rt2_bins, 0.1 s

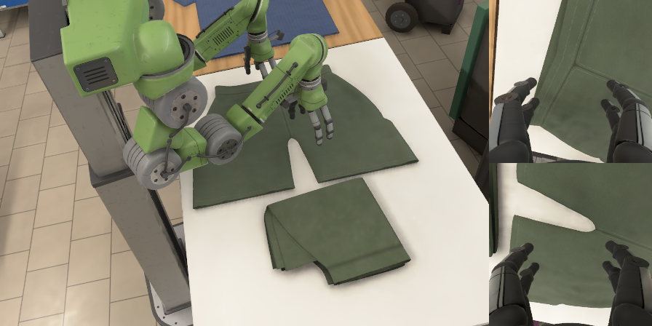R 425 -89 91, -1 0 -100, -22 98 0, 112, tips 18 -65 148, 18 63 148, -18 63 148, -18 -63 148. L 380 191 71, -1 0 -100, 22 -98 0, 109, tips 18 64 148, 18 -61 149, -18 -61 149, -18 61 149. Base. Camera 65 -993 1064, 11 65 -75, 94 -31 -13

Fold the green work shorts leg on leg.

0 136 122 128 128 127 139 30 128 129 128 128 126 128 128 126 128 128 130 128 136 129 129 128 127 140 55 128 140 125 128 109 125 128 109 125 128 147 125 128 128 128
